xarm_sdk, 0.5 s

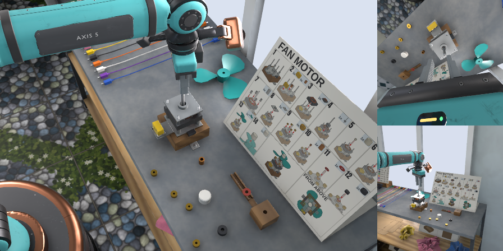R 674 107 218, 0 0 -100, 8 100 0, 32. Camera 542 -517 926, 13 57 -81, 97 -23 0
arm.set_servo_cartesian([674.2, 106.6, 218.0, 180.0, 0.0, 175.6])
arm.set_gripper_position(248)

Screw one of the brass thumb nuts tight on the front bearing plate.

arm.set_servo_cartesian([660.2, -1.4, 174.9, 179.8, -0.1, 194.5])
arm.set_gripper_position(250)
